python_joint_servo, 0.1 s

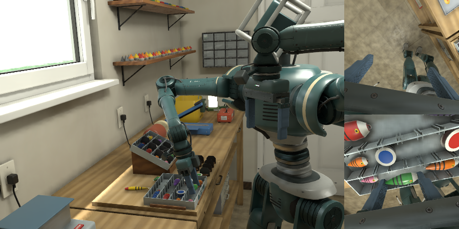R joints 92 45 -120 121 -88 58 -70, 311 -141 58, -20 17 -96, -63 -77 0, 61. L joints -5 127 31 122 -47 87 -137, 314 274 375, 0 0 -100, 0 -100 0, 110. Torso joints 495. Base. Camera 831 946 603, -37 -90 -22, -92 39 -5
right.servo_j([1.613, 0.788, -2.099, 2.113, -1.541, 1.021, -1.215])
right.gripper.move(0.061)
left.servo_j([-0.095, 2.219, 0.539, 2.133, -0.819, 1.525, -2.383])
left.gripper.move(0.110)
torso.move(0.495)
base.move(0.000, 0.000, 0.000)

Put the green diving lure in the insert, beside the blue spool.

right.servo_j([1.599, 0.780, -2.103, 2.101, -1.552, 1.011, -1.216])
right.gripper.move(0.051)
